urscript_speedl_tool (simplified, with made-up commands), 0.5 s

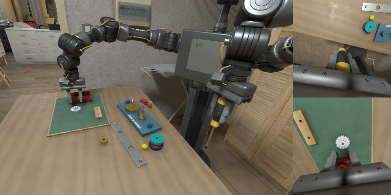R -344 401 669, 0 100 1, -92 0 -40, 38. L 240 238 365, 0 100 0, -41 0 91, 29. Base. Camera 462, 4 47 88, 100 -8 0

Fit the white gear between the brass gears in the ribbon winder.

right: speedl(in_tool([0.033, 0.007, 0.008, 0.00, 0.00, 0.00]), a=5)
right: rq_move(168)
left: speedl(in_tool([0.000, 0.000, 0.000, 0.00, 0.00, 0.00]), a=5)
left: rq_move(254)
set_base([0.000, 0.000, 0.000])
